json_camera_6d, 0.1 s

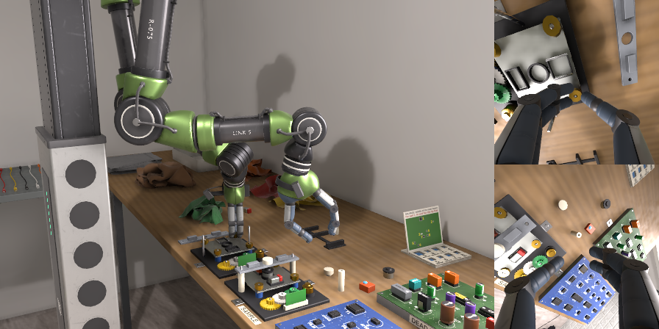R 157 146 1070, 42 89 19, 90 -39 -18, 37, tips 0 -28 145, 12 27 146, -12 26 146. L -34 187 1373, 2 98 22, -10 -22 97, 11, tips 0 15 144, 12 -13 146, -12 -13 145. Base. Camera 1330, -2 -97 -22
{"right": {"position": [0.157, 0.146, 1.070], "rotation": [0.082, -0.246, 0.966, 0.902, -0.394, -0.177], "gripper": 0.037, "thumb": [0.000, -0.028, 0.145], "index": [0.012, 0.027, 0.146], "middle": [-0.012, 0.026, 0.146]}, "left": {"position": [-0.034, 0.187, 1.373], "rotation": [-0.995, 0.039, -0.092, -0.098, -0.219, 0.971], "gripper": 0.011, "thumb": [0.000, 0.015, 0.144], "index": [0.012, -0.013, 0.146], "middle": [-0.012, -0.013, 0.145]}, "base": [0.000, 0.000, 0.000]}

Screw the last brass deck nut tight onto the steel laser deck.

{"right": {"position": [0.157, 0.146, 1.070], "rotation": [0.082, -0.246, 0.966, 0.902, -0.394, -0.177], "gripper": 0.037, "thumb": [0.000, -0.028, 0.145], "index": [0.012, 0.027, 0.147], "middle": [-0.012, 0.027, 0.146]}, "left": {"position": [-0.033, 0.187, 1.373], "rotation": [-0.876, -0.093, 0.474, 0.482, -0.202, 0.852], "gripper": 0.000, "thumb": [0.000, 0.006, 0.140], "index": [0.012, -0.004, 0.143], "middle": [-0.012, -0.005, 0.143]}, "base": [0.000, 0.000, 0.000]}
